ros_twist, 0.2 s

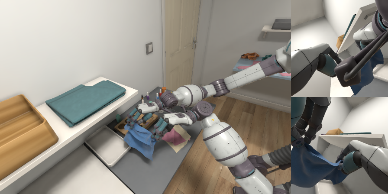R 876 137 221, 56 50 -65, 49 43 76, 0, tips 20 54 151, 32 68 154, 6 67 153. L 729 199 237, 55 52 -65, -48 -44 -76, 0, tips 24 -54 151, 31 -71 156, 6 -59 151. Base. Camera 624 604 755, 27 -78 -57, -96 -27 -9

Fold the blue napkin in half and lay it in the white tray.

right_twist: {linear: {x: -0.073, y: -0.056, z: -0.077}, angular: {x: -0.10, y: 0.11, z: -0.07}}
right_gripper: {position: 0.000}
right_thumb: {thumb_x: 0.000, thumb_y: 0.000, thumb_z: 0.000}
right_index: {index_x: 0.000, index_y: 0.000, index_z: 0.000}
right_middle: {middle_x: 0.000, middle_y: 0.000, middle_z: 0.000}
left_twist: {linear: {x: -0.062, y: -0.053, z: -0.039}, angular: {x: -0.08, y: 0.09, z: -0.11}}
left_gripper: {position: 0.000}
left_thumb: {thumb_x: 0.000, thumb_y: 0.000, thumb_z: 0.000}
left_index: {index_x: 0.000, index_y: 0.000, index_z: 0.000}
left_middle: {middle_x: 0.000, middle_y: 0.000, middle_z: 0.000}
cmd_vel: {linear: {x: 0.000, y: 0.000}, angular: {z: 0.00}}
